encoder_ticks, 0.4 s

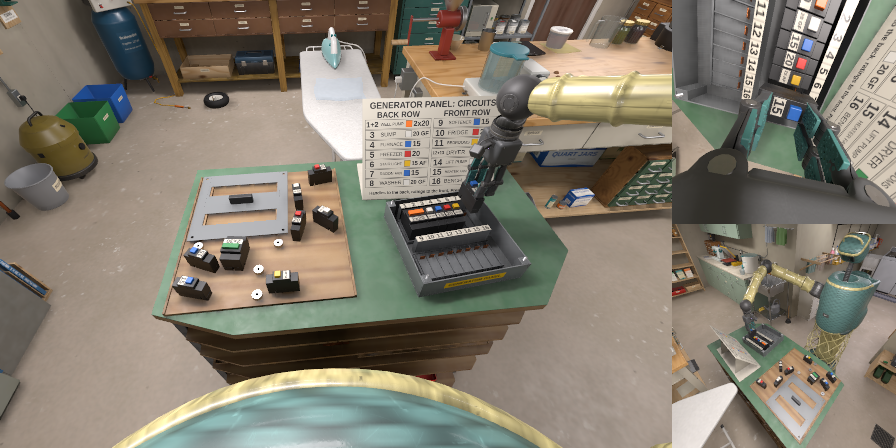R joints 124 55 44 102 -74 -70 -64, 734 -390 1039, 0 0 -100, 98 18 0, 41. Torso joints 718. Base. Head -1 48. Camera 129 -3 1565, 67 -1 -74, -2 -100 0
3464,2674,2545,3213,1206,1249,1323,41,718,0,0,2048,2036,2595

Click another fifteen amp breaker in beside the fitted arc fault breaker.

3461,2673,2543,3212,1204,1255,1324,31,718,0,0,2048,2036,2594
